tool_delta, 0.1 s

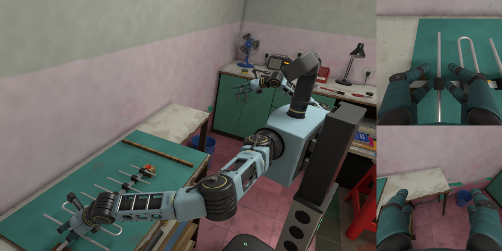R 367 513 1491, -65 50 57, 66 0 75, 112, tips 19 -66 131, 19 66 131, -19 66 131, -19 -66 131. L -312 712 589, -62 73 30, 44 0 90, 31, tips 19 23 131, 19 -24 131, -19 -15 131, -19 15 130. Base. Camera 804, 4 47 88, 100 -9 0

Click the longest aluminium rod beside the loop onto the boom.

R500500500500500500500t500500500i500500500m500500500r500500500 L501501499500500500499t500500500i500500500m500512495r500488495 B500500500
